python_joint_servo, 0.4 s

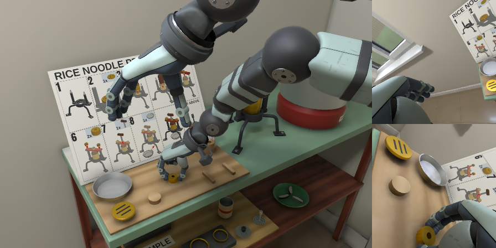R joints 103 -3 -34 79 -35 14 4, 605 -308 13, 0 0 -100, 99 10 0, 24, tips 12 21 104, 20 58 105, 6 58 105, -9 34 56. L joints 146 -8 56 79 57 -25 -2, 537 -46 355, 0 0 -100, -100 0 0, 81, tips 13 10 103, 18 -89 104, 3 -89 105, -11 -90 102. Torso joints 720. Base. Camera 368 321 582, 26 -81 -52, -95 -32 2
right.servo_j([1.806, -0.046, -0.598, 1.374, -0.607, 0.253, 0.064])
right.gripper.move(0.024)
right.move_thumb(0.012, 0.021, 0.104)
right.move_index(0.020, 0.058, 0.105)
right.move_middle(0.006, 0.058, 0.105)
right.move_ring(-0.009, 0.034, 0.056)
left.servo_j([2.542, -0.134, 0.972, 1.370, 0.994, -0.436, -0.037])
left.gripper.move(0.081)
left.move_thumb(0.013, 0.010, 0.103)
left.move_index(0.018, -0.089, 0.104)
left.move_middle(0.003, -0.089, 0.105)
left.move_ring(-0.011, -0.090, 0.102)
torso.move(0.720)
base.move(0.000, 0.000, 0.000)

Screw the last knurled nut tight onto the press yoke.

right.servo_j([1.805, -0.045, -0.598, 1.371, -0.606, 0.252, 0.064])
right.gripper.move(0.009)
right.move_thumb(0.013, 0.028, 0.103)
right.move_index(0.019, 0.055, 0.105)
right.move_middle(0.005, 0.054, 0.104)
right.move_ring(-0.009, 0.034, 0.055)
left.servo_j([2.542, -0.135, 0.972, 1.369, 0.994, -0.436, -0.037])
